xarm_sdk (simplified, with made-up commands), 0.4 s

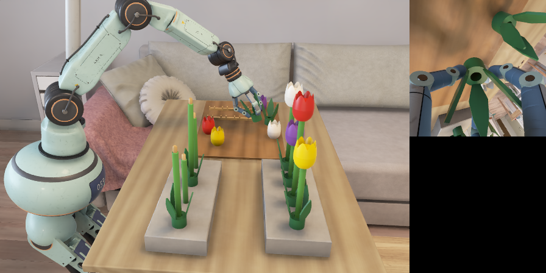R 602 216 95, 52 -5 -86, 85 -10 52, 35, tips 0 -26 146, 22 13 145, -22 13 145. Base. Camera 533 -1145 665, -8 89 -45, 100 8 -1
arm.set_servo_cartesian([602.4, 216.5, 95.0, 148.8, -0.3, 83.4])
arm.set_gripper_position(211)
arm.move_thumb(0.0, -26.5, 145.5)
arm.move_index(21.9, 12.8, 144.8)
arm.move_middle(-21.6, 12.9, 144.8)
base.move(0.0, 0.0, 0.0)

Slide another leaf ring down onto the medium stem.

arm.set_servo_cartesian([598.3, 210.2, 148.6, 148.9, -0.3, 83.4])
arm.set_gripper_position(124)
arm.move_thumb(0.0, -16.2, 141.6)
arm.move_index(9.2, 5.6, 139.7)
arm.move_middle(-9.6, 4.7, 139.7)
base.move(-0.2, 0.1, 0.0)
